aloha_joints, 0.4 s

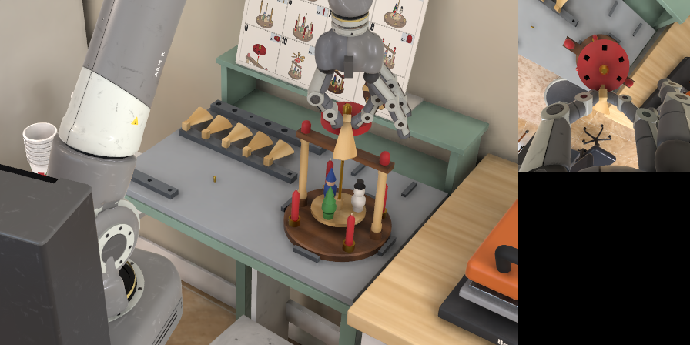R joints 20 21 -3 98 -18 67 35, 577 -216 296, 6 -4 -100, 25 -97 6, 9, tips 0 -19 176, 30 99 175, 0 13 178, -30 95 176. Torso joints 791. Camera -658 -502 1095, 76 28 -59, 35 -94 2
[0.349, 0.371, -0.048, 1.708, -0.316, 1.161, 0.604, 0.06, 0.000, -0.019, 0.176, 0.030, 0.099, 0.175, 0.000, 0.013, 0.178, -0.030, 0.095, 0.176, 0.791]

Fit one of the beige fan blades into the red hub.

[0.319, 0.402, -0.064, 1.655, -0.400, 1.270, 0.604, 0.00, 0.000, -0.012, 0.173, 0.030, 0.099, 0.175, 0.000, 0.002, 0.173, -0.030, 0.096, 0.176, 0.791]
